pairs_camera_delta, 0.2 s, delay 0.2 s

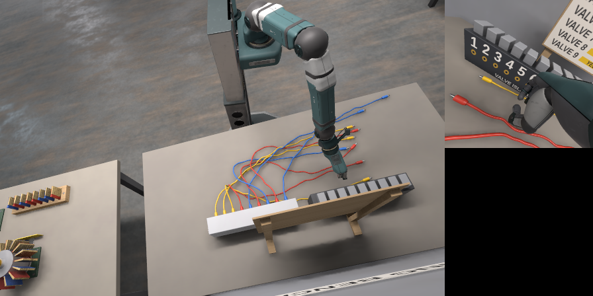R 522 99 1114, 41 35 84, 16 88 -45, 6, tips 18 32 106, 18 62 108, 6 44 74. Base. Camera 2004, -18 -42 -89

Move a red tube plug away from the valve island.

position x=+1 y=-1 z=+0 rotation rx=-0.1 ry=-0.1 rz=+0.2 grip=-1 thumb thumb_x=+0 thumb_y=+0 thumb_z=+0 index index_x=+0 index_y=+0 index_z=+0 middle middle_x=+0 middle_y=+0 middle_z=+0 | base forward=+0 left=+0 turn_left=+5.2
